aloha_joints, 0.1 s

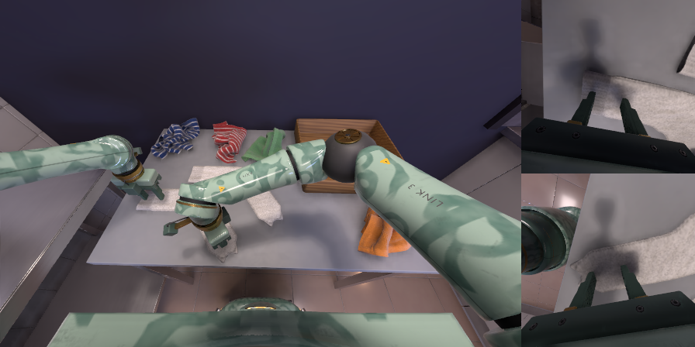R joints 86 -12 -108 89 -128 89 -46, 322 121 825, 0 -1 -100, 83 56 -1, 45. L joints 90 63 -108 99 104 -78 61, 456 367 824, -1 0 -100, 0 -100 0, 45. Torso joints 309. Base. Head 0 52. Camera 153 0 1338, 62 0 -79, 0 -100 0
[1.575, 1.093, -1.891, 1.726, 1.818, -1.366, 1.058, 0.41, 1.502, -0.203, -1.885, 1.558, -2.240, 1.561, -0.808, 0.41, 0.309, 0.000, 0.000, 0.000, 0.000, 0.908]

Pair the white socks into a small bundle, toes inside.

[1.561, 1.089, -1.891, 1.718, 1.806, -1.352, 1.053, 0.41, 1.491, -0.203, -1.894, 1.549, -2.246, 1.551, -0.806, 0.41, 0.309, 0.000, 0.000, 0.000, 0.002, 0.907]
